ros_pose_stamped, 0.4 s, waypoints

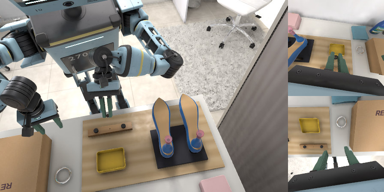R 482 -216 243, 0 0 -100, -1 -100 0, 52. L 511 -13 243, 61 -21 -76, -34 -94 -1, 12. Base. Camera 928 -4 878, -56 19 -81, 38 92 -5
right_pose: {position: {x: 0.4819, y: -0.2162, z: 0.2431}, orientation: {x: 1.000, y: -0.004, z: 0.002, w: 0.000}}
right_gripper: {position: 0.0524}
left_pose: {position: {x: 0.5106, y: -0.0134, z: 0.2431}, orientation: {x: 0.924, y: -0.165, z: 0.342, w: 0.054}}
left_gripper: {position: 0.0121}
base: {forward: 0.0000, left: 0.0000, turn_left: 0.000}

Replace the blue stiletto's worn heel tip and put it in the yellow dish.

right_pose: {position: {x: 0.4827, y: -0.2149, z: 0.2430}, orientation: {x: 1.000, y: -0.004, z: 0.002, w: 0.002}}
left_pose: {position: {x: 0.5114, y: -0.0120, z: 0.2427}, orientation: {x: 0.924, y: -0.165, z: 0.341, w: 0.055}}
left_gripper: {position: 0.0000}
base: {forward: -0.0094, left: -0.0203, turn_left: -0.007}
